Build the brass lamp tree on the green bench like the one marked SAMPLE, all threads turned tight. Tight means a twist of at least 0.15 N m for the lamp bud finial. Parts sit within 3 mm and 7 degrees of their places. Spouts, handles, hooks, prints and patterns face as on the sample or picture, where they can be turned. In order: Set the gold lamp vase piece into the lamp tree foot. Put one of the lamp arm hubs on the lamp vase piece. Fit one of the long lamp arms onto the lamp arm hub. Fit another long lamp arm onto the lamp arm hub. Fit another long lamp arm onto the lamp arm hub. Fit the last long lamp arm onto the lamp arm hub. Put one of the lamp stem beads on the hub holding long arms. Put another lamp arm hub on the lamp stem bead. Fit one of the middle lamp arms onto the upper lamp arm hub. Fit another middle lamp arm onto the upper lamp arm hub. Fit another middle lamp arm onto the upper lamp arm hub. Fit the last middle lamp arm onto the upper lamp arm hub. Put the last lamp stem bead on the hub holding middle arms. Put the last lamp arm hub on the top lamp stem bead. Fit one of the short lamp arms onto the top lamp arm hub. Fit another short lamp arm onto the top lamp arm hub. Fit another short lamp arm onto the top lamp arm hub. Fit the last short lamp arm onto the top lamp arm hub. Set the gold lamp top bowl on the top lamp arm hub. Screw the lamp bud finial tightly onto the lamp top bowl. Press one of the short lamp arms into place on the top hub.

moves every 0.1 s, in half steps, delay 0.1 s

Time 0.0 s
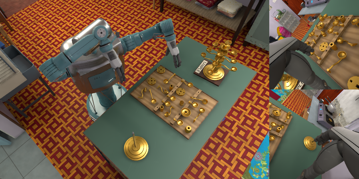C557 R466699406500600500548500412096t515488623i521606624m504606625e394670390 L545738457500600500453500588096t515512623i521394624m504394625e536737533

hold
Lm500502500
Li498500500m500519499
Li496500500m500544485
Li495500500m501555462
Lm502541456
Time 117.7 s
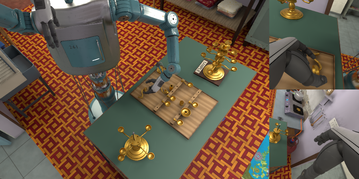C557 R418621393500600500515500401096t515488623i521606624m504606625e343587404 L502765422433567533524477594034t515487625i515419626m506456574e535689487

L500530500t500496500i500505500
L500516500t500496500i500506500
Lt500496500i500506500
Lt500496500i500508500
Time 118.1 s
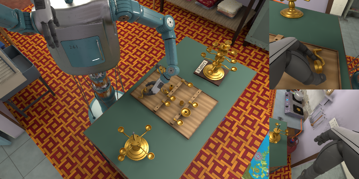C557 R418621393500600500515500401096t515488623i521606624m504606625e343587404 L502771422433568531524481595026t516482625i515425626m506456574e533692486

Lt500496500i500508500
Lt500496500i500508499
Lt499495500i500508499
Lt499497499i500505499
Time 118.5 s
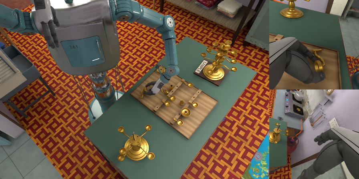C557 R418621393500600500515500401096t515488623i521606624m504606625e343587404 L502771422433568531524481595019t516479625i515432626m506456574e533692486

Lt500490498i501511497m500500498
Lt502483496i503517495m500500497
Lt502481495i503519494m500500497
Lt502480495i503519494m500500497
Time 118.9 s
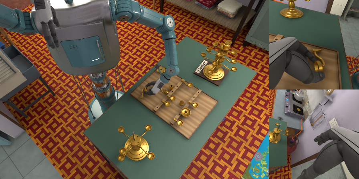C557 R418621393500600500515500401096t515488623i521606624m504606625e343587404 L502771422434568531524480595017t515478624i515434626m506456572e533692486

Lm500500497
Lm500500497
L498490499498500499500m500500497
L496474499499502498500
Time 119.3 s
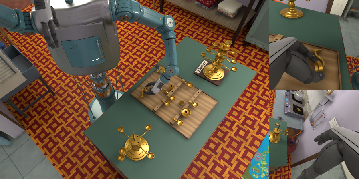C557 R418621393500600500515500401096t515488623i521606624m504606625e343587404 L502771422434568531524481595017t515477624i515434625m507456568e533692487

L486460490498504491500m500500497
L469452475496506484500
L455446459493510480500m500500497
L446442447489512472500
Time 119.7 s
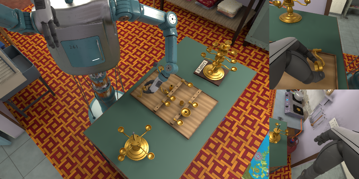C557 R418621393500600500515500401096t515488623i521606624m504606625e343587404 L498762419440574531526481595017t515477624i515434625m507456565e539684486

L443440433486516465500
L443440423483520461500m500499499
L452442415479520455500
L459444411475520452500
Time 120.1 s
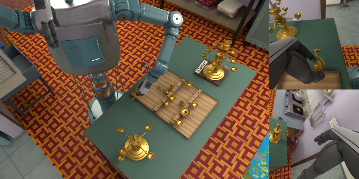C557 R418621393500600500515500401096t515488623i521606624m504606625e343587404 L487751405466590528533483593017t515477624i515434625m507456563e541684474

L468446409472522449500
L474450409470522449500
L481452406467522450500
L487452406466524454500
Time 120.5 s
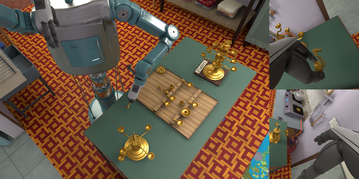C557 R418621393500600500515500401096t515488623i521606624m504606625e343587404 L482740385504599511543488590017t515477624i515434625m507455563e533696457

L495454408466524456500
L503460408466522456500
L513462408465522458500
L523464411466520464500
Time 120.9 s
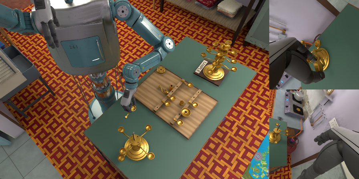C557 R418621393500600500515500401096t515488623i521606624m504606625e343587404 L483731364535592484554494584017t515477624i515434625m507455563e527698442

L533470420468518471500
L542476432474514475500
L549484449480512480500
L549496463485510486500
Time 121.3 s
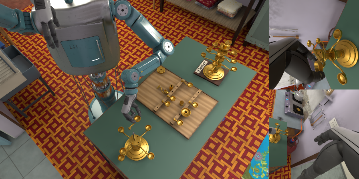C557 R418621393500600500515500401096t515488623i521606624m504606625e343587404 L491724348550577461563498577017t515477624i515434625m507455563e528695439

L540508480488506491500
L525520492
L511520499497502497500
L504512501
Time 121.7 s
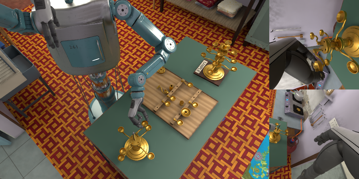C557 R418621393500600500515500401096t515488623i521606624m504606625e343587404 L498726343553571454566499575017t515477624i515434625m507455563e530694442

hold
hold
hold
L498500499501496502500
L497502497507492504500
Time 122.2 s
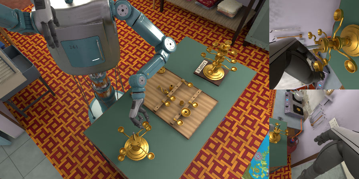C557 R418621393500600500515500401096t515488623i521606624m504606625e343587404 L498727343553571454566499575017t515477624i515434625m507455563e530695442

L495506495509492504500
L497508497
L498512499
L500512500
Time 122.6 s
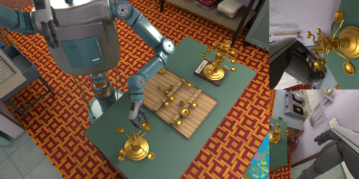C557 R418621393500600500515500401096t515488623i521606624m504606625e343587404 L497729343553574459563498578017t515477624i515434625m507455563e528695440

L500512500
L500512500
L500510500
L500510500
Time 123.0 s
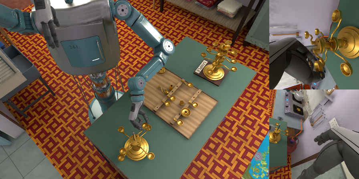C557 R418621393500600500515500401096t515488623i521606624m504606625e343587404 L497732343553574459563497577017t515477624i515434625m507455563e528696440

hold
hold
L500500500
hold
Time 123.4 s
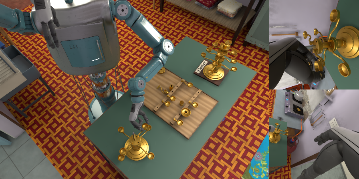C557 R418621393500600500515500401096t515488623i521606624m504606625e343587404 L497733343553574459563498577017t515477624i515434625m507455563e528697440

hold
hold
hold
hold
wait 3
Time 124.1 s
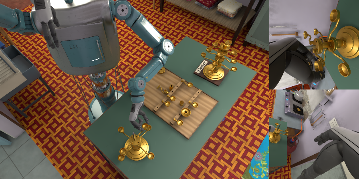C557 R418621393500600500515500401096t515488623i521606624m504606625e343587404 L498733343553574459563498577017t515477624i515434625m507455563e528697440

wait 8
Lt501487497i502512497
Lt500497499i500503499
Lt500501500i500499500
Lt500501500i500499500
Lt500502500i500498500
